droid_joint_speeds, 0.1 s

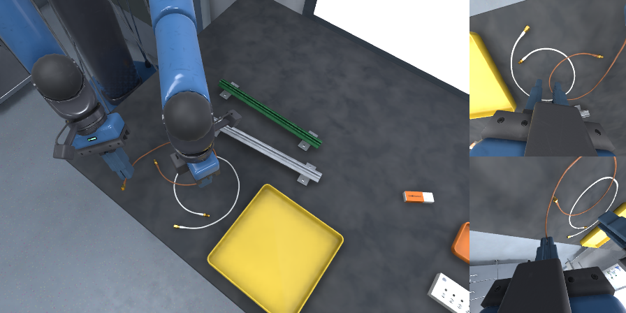R joints 5 9 129 0 -108 -145, 521 -256 71, 50 -5 -87, 57 77 29, 1. L joints -33 63 36 0 -98 -71, 631 -146 60, 0 0 -100, -97 25 0, 24. Torso joints 503. Camera 873 -288 705, -31 31 -90, 70 72 1

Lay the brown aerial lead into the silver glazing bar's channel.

[0.00, 0.08, 0.05, 0.00, -0.13, 0.00, 1.00, 0.01, -0.04, 0.03, 0.00, 0.01, -0.01, 0.74, -0.039]
